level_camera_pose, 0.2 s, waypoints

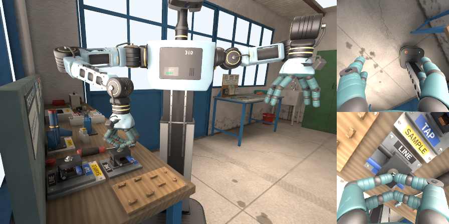R -159 267 560, 0 100 0, -98 0 17, 0, tips 19 -8 109, 19 9 109, -19 5 107, -19 -6 107. L 401 74 536, 0 100 0, -100 0 5, 112, tips 19 66 131, 19 -66 131, -19 -66 131, -19 66 131. Base. Camera 327, 1 22 98, 100 -3 0
R460567390500600500402500517000t500500500i500500500m500500500r500500500 L600519384500600500400500505112t500500500i500500500m500500500r500500500 B500500500

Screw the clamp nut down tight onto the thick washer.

R460567390500600500402500517001t500507495i500491493m500494496r500507495
